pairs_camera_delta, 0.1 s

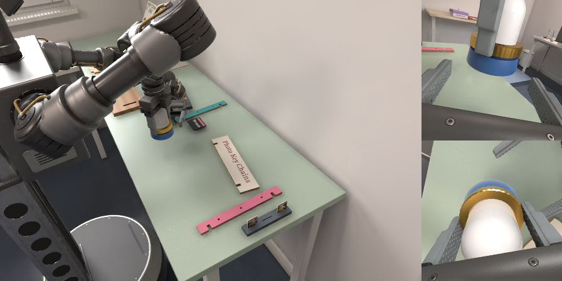R -164 -54 974, 6 77 63, 41 -59 69, 74. L -160 -60 1039, -6 63 -77, -100 1 8, 100. Camera 710, -6 -77 -63

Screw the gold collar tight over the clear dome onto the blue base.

R: position x=+0 y=+0 z=+0 rotation rx=-1.8 ry=-22.5 rz=-18.3 grip=-8 | L: position x=-2 y=+21 z=-27 rotation rx=+0.0 ry=+0.0 rz=-0.1 grip=-8
